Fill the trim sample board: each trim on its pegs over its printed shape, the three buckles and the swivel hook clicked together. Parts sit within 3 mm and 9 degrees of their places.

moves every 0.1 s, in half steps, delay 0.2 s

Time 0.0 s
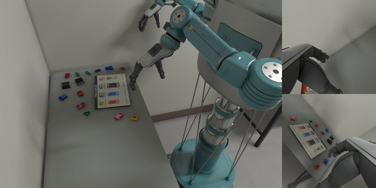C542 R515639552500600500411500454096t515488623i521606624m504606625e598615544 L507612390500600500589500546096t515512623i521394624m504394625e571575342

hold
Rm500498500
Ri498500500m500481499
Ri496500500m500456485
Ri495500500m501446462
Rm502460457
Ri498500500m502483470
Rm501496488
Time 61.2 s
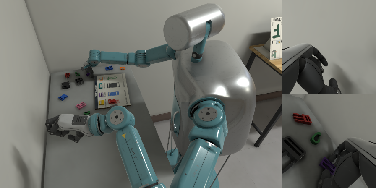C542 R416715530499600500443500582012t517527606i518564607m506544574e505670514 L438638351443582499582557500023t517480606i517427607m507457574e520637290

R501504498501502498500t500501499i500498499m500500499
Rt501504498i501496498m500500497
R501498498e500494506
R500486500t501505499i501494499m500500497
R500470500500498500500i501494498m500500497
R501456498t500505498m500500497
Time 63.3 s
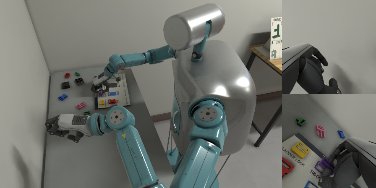C542 R444708479500600501401500483010t518529607i518564608m506545563e524674528 L438638351443582499582557500023t517480606i517427607m507457574e520637290

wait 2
R500502500500498500500
R502504501500492500500
R501508503500492500500
R499510502
R500510500
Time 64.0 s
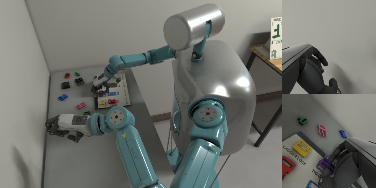C542 R444710479500600500402500480010t518529607i518564608m506545563e525674528 L437638351443582500582557500023t517480606i517427607m507457574e520637290

R500510500
R500508500
hold
hold
hold
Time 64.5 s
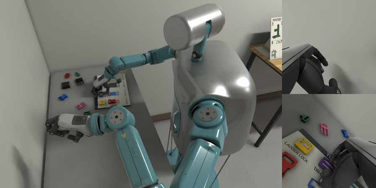C542 R444712479500600500402500480010t518529607i518564608m506545563e525675528 L438638351443582499582557500023t517480606i517427607m507457574e520637290

Rt499502499i500497499
R500498500t499500500i500499500
Rt500499500i500501500
Rt500498500i500502500
Rt500497500i500502500
R500498500t500497500i500503499
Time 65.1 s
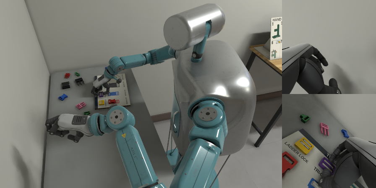C542 R444712479500600500402500480012t518528607i518565608m506545563e525675528 L438638351443582499582557500023t517480606i517427607m507457574e520637290

R500492500t499492500i499508499m500499504
R500484500t498490501i498511500m500498507
R500474500t498493500m500498507
R502470501m500500506
R506478502m500501504
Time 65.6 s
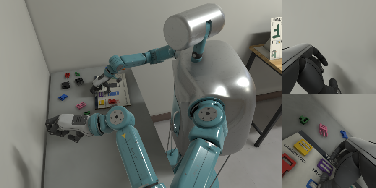C542 R444709479500600500402500480027t516517607i516576608m506543569e524674528 L438638351443582499582557500023t517480606i517427607m507457574e520637290

R511490504m500501503
R519498507500502500500
R526500511500504500500m500500501
R531500522500504500500
R534500531500504500500
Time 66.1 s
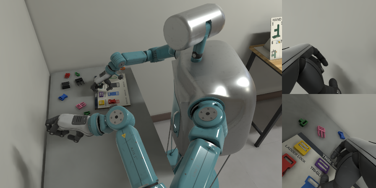C542 R447706481500600500402500481029t516517607i516578608m506543574e526673530 L437638351443582500582557500023t517480606i517427607m507457574e520637290

R536500547500506500500
R537500562500506500500
R537502581498506499500
R536502596499506497500
R532500596501504498500
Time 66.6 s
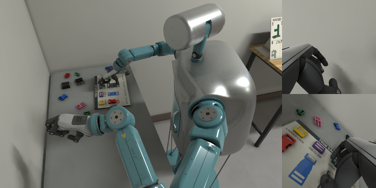C542 R456706493500600500401500485029t516517607i516578608m506543574e537666539 L437638351443582500582557500023t517480606i517427607m507457574e520637290

R526500588500504500500
R523500585500504500500e518362534
R519500583e483324517
R517500583500502500500e471336498
R520498588e475382487
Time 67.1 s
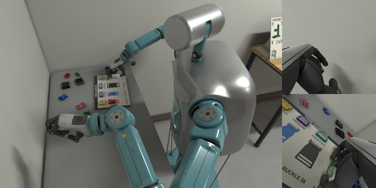C542 R464706519500600500401500489029t516517607i516578608m506543574e547629552 L438638351443582499582557500023t517480606i517427607m507457574e520637290

R520498592500504500500e483414483
R522500599
R520506598500504500500
R512510579
R510520550
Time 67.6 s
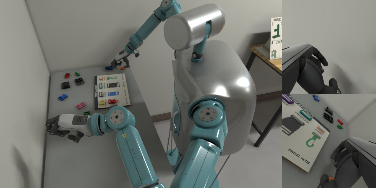C542 R469706544500600500400500492029t516517607i516578608m506543574e539603547 L437638351443582499582557500023t517480606i517427607m507457574e520637290

R504522525
R501518509
R500510500
hold
hold
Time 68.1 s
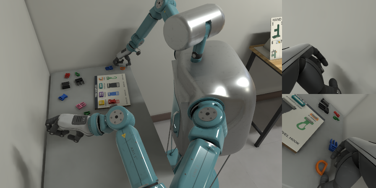C542 R471711551500600499400500493029t516517607i516578608m506543574e534604545 L437638351443582499582557500023t517480606i517427607m507457574e520637290

R500500500
R500502500502504501500
R500506500502508501500
R501508498500506500500
R500510500
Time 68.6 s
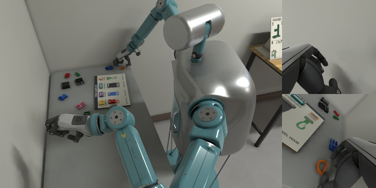C542 R470711551500600500400500495029t516517607i516578608m506543574e536605546 L437638351443582500582557500023t517480606i517427607m507457574e520637290

R500510500
R500512500
R500510500
R500510500
R500508500
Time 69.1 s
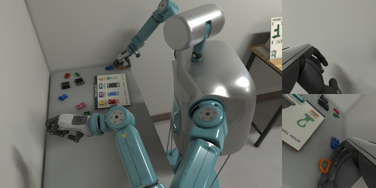C542 R470714551500600500400500496029t516517607i516578608m506543574e539610549 L438638351443582499582557500023t517480606i517427607m507457574e520637290

hold
hold
Rt501504500i500497500
Rt501506500i500495500
Ri501495500
Ri501495500
